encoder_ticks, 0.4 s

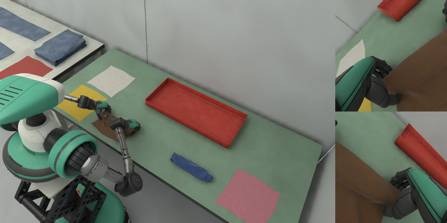R joints 25 38 -44 122 13 -81 51, 447 -111 15, 0 0 -100, 100 5 0, 49, tips 15 13 124, 21 77 125, 5 78 125, -12 78 121, -28 74 109. L joints 60 51 -81 122 26 -71 73, 448 104 15, -1 -1 -100, -100 9 0, 48, tips 15 -13 125, 21 -77 126, 4 -75 125, -12 -74 122, -28 -76 109. Torso joints 253. Base. Camera -198 -805 1274, 55 36 -76, 58 -82 3
2336,2479,1547,3439,2192,1128,2623,49,15,13,124,21,77,125,5,78,125,-12,78,121,-28,74,109,2735,2624,1122,3432,2339,1239,2881,48,15,-13,125,21,-77,126,4,-75,125,-12,-74,122,-28,-76,109,253,0,0,2048

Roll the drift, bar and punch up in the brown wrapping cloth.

2336,2479,1547,3438,2191,1129,2623,34,15,21,124,21,69,125,4,69,125,-12,70,122,-28,66,109,2735,2624,1122,3431,2338,1239,2881,32,15,-21,125,21,-68,126,4,-66,125,-12,-66,122,-28,-68,109,253,0,0,2048
